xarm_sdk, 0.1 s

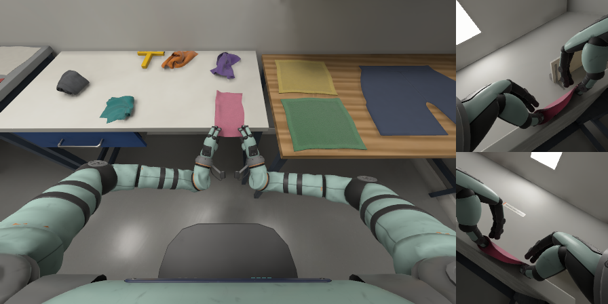R 526 -51 821, 91 34 -24, 26 0 97, 14, tips 13 26 104, 18 50 105, 3 53 105. L 525 36 821, 91 -34 -24, -26 0 -97, 12, tips 13 -26 105, 17 -51 105, 4 -50 106. Base. Head 0 50. Camera 159 0 1305, 50 0 -87, 0 -100 0
right.set_servo_cartesian([525.7, -50.7, 821.4, 104.0, -5.1, 109.2])
right.set_gripper_position(145)
right.move_thumb(13.0, 25.6, 104.5)
right.move_index(17.7, 50.5, 105.4)
right.move_middle(3.5, 53.3, 105.0)
left.set_servo_cartesian([525.4, 35.8, 820.9, -104.1, -5.0, -109.2])
left.set_gripper_position(132)
left.move_thumb(13.1, -25.6, 104.7)
left.move_index(17.3, -51.1, 105.3)
left.move_middle(3.6, -50.3, 105.6)
base.move(0.0, 0.0, 0.0)
head.move(0.0, 50.0)

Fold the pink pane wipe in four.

right.set_servo_cartesian([524.6, -50.7, 822.6, 104.0, -5.1, 109.2])
right.set_gripper_position(70)
right.move_thumb(13.0, 29.5, 104.5)
right.move_index(17.7, 47.2, 105.4)
right.move_middle(3.5, 49.3, 105.0)
left.set_servo_cartesian([524.7, 35.7, 822.5, -104.1, -5.0, -109.2])
left.set_gripper_position(41)
left.move_thumb(13.1, -30.6, 104.7)
left.move_index(17.3, -47.5, 105.3)
left.move_middle(3.6, -46.4, 105.6)
base.move(-0.1, 0.0, 0.0)
